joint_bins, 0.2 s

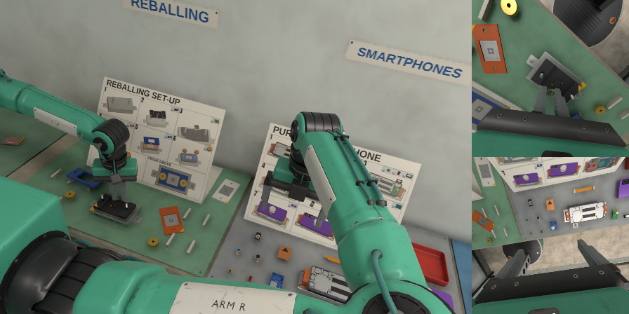R joints 9 114 -1 116 115 -87 23, 417 -489 257, 0 0 -100, 0 -100 0, 110. L joints 90 19 -97 111 -93 83 -61, 468 -9 58, 0 0 -100, -46 89 0, 15. Torso joints 607. Base. Camera -125 -486 793, 76 19 -61, 32 -94 11

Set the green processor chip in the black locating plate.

128 128 128 128 128 128 128 255 129 130 126 135 128 126 74 28 128 128 128 128
